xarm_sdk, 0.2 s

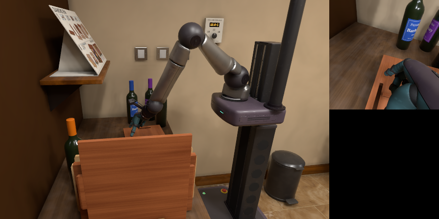R 574 -92 109, 46 1 -89, 2 -100 0, 63, tips 15 -7 124, 17 98 126, 6 43 88, -10 38 74, -21 38 63. Base. Camera 584 945 631, -17 -92 -37, -99 17 2
arm.set_servo_cartesian([574.1, -92.0, 108.8, -179.7, -27.4, 0.9])
arm.set_gripper_position(560)
arm.move_thumb(15.1, -7.4, 124.1)
arm.move_index(16.8, 98.3, 126.2)
arm.move_middle(6.0, 43.3, 88.0)
arm.move_ring(-9.8, 38.1, 73.7)
arm.move_little(-21.0, 38.1, 62.5)
base.move(0.0, 0.0, 0.0)

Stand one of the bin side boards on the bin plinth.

arm.set_servo_cartesian([574.1, -92.0, 108.6, -179.7, -27.4, 0.9])
arm.set_gripper_position(850)
arm.move_thumb(15.2, -11.3, 123.4)
arm.move_index(20.5, 105.4, 124.3)
arm.move_middle(4.2, 98.6, 125.2)
arm.move_ring(-13.4, 90.6, 122.2)
arm.move_little(-26.4, 78.3, 106.6)
base.move(-0.3, 0.1, 0.0)
